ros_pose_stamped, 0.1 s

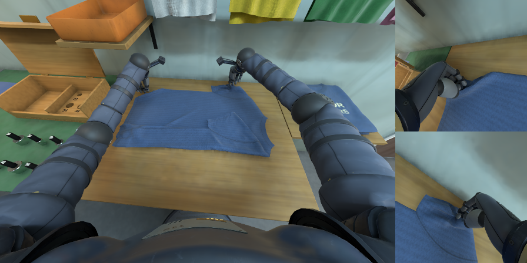R 767 -225 837, 0 0 -100, 99 -14 0, 0, tips 13 64 111, 21 46 120, 3 57 124, -12 64 122, -28 65 109. L 733 242 836, 0 0 -100, -80 -59 0, 0, tips 14 -56 116, 22 -49 123, 4 -50 121, -13 -61 122, -28 -62 109. Base. Head -3 54. Camera 123 -4 1291, 58 -3 -81, -5 -100 0
right_pose: {position: {x: 0.7670, y: -0.2254, z: 0.8373}, orientation: {x: 0.756, y: 0.654, z: 0.001, w: 0.000}}
right_gripper: {position: 0.0000}
right_thumb: {thumb_x: 0.0133, thumb_y: 0.0637, thumb_z: 0.1111}
right_index: {index_x: 0.0208, index_y: 0.0457, index_z: 0.1201}
right_middle: {middle_x: 0.0031, middle_y: 0.0572, middle_z: 0.1236}
right_ring: {ring_x: -0.0125, ring_y: 0.0639, ring_z: 0.1216}
right_little: {little_x: -0.0278, little_y: 0.0654, little_z: 0.1094}
left_pose: {position: {x: 0.7334, y: 0.2425, z: 0.8363}, orientation: {x: -0.893, y: 0.450, z: -0.001, w: 0.001}}
left_gripper: {position: 0.0000}
left_thumb: {thumb_x: 0.0142, thumb_y: -0.0556, thumb_z: 0.1156}
left_index: {index_x: 0.0219, index_y: -0.0494, index_z: 0.1227}
left_middle: {middle_x: 0.0037, middle_y: -0.0505, middle_z: 0.1214}
left_ring: {ring_x: -0.0129, ring_y: -0.0613, ring_z: 0.1219}
left_little: {little_x: -0.0276, little_y: -0.0617, little_z: 0.1089}
base: {forward: 0.0000, left: 0.0000, turn_left: 0.000}
head: {pan: -0.049, tilt: 0.951}

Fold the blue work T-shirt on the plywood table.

right_pose: {position: {x: 0.7662, y: -0.2254, z: 0.8385}, orientation: {x: 0.756, y: 0.654, z: 0.001, w: 0.000}}
right_gripper: {position: 0.0201}
right_thumb: {thumb_x: 0.0133, thumb_y: 0.0277, thumb_z: 0.1246}
right_index: {index_x: 0.0228, index_y: 0.0671, index_z: 0.1251}
right_middle: {middle_x: 0.0031, middle_y: 0.0663, middle_z: 0.1251}
right_ring: {ring_x: -0.0125, ring_y: 0.0672, ring_z: 0.1216}
right_little: {little_x: -0.0278, little_y: 0.0693, little_z: 0.1094}
left_pose: {position: {x: 0.7326, y: 0.2415, z: 0.8382}, orientation: {x: -0.893, y: 0.450, z: -0.001, w: 0.001}}
left_gripper: {position: 0.0199}
left_thumb: {thumb_x: 0.0132, thumb_y: -0.0265, thumb_z: 0.1226}
left_index: {index_x: 0.0234, index_y: -0.0661, index_z: 0.1276}
left_middle: {middle_x: 0.0032, middle_y: -0.0660, middle_z: 0.1258}
left_ring: {ring_x: -0.0129, ring_y: -0.0668, ring_z: 0.1219}
left_little: {little_x: -0.0276, little_y: -0.0687, little_z: 0.1089}
head: {pan: -0.048, tilt: 0.951}
